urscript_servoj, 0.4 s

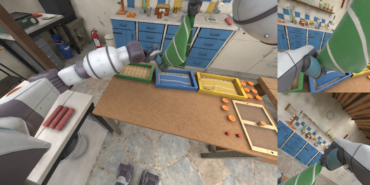R joints 114 34 -63 123 31 -107 63, 722 -65 490, 49 -18 -85, 87 -1 50, 0, tips 21 54 152, 33 64 155, 6 59 153. L joints 81 43 -61 113 49 -51 82, 732 -22 187, -1 -70 -72, -100 1 1, 0, tips 19 -51 153, 29 -63 155, 7 -57 153. Torso joints 450. Base. Head 15 54. Camera 201 19 596, 56 15 -81, 26 -97 0
servoj([1.9877, 0.5949, -1.1076, 2.1484, 0.5348, -1.8687, 1.1069]) # right
rq_move(255) # right
set_thumb([0.021, 0.054, 0.152]) # right
set_index([0.033, 0.064, 0.155]) # right
set_middle([0.006, 0.059, 0.153]) # right
servoj([1.4083, 0.7484, -1.0622, 1.9790, 0.8522, -0.8868, 1.4229]) # left
rq_move(255) # left
set_thumb([0.019, -0.051, 0.153]) # left
set_index([0.029, -0.063, 0.155]) # left
set_middle([0.007, -0.057, 0.153]) # left
set_torso([0.450])
set_base([0.000, 0.000, 0.0000])
set_head([0.2616, 0.9506])

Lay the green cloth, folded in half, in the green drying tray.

set_thumb([0.025, 0.081, 0.140]) # right
set_index([0.028, 0.041, 0.145]) # right
set_middle([0.007, 0.052, 0.149]) # right
servoj([1.4063, 0.7425, -1.0624, 1.9811, 0.8366, -0.8887, 1.4276]) # left
set_thumb([0.025, -0.079, 0.141]) # left
set_index([0.029, -0.042, 0.146]) # left
set_middle([0.007, -0.051, 0.149]) # left
